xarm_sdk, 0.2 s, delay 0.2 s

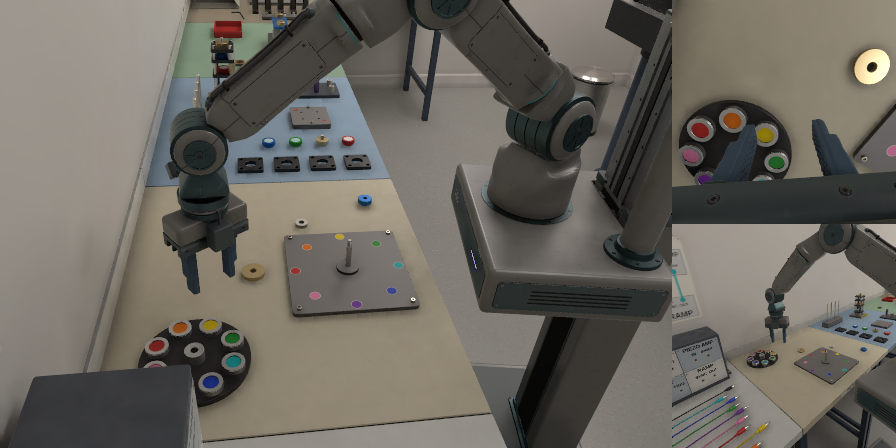R 593 248 931, 0 1 -100, -71 -70 -1, 51. Base. Camera 414 880 1490, 0 -81 -58, -100 -3 5
arm.set_servo_cartesian([593.4, 248.2, 930.5, -179.3, 0.3, -45.4])
arm.set_gripper_position(393)
base.move(0.0, 0.0, 0.0)

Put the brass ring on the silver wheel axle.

arm.set_servo_cartesian([557.9, 165.8, 905.8, -179.6, 0.1, -26.9])
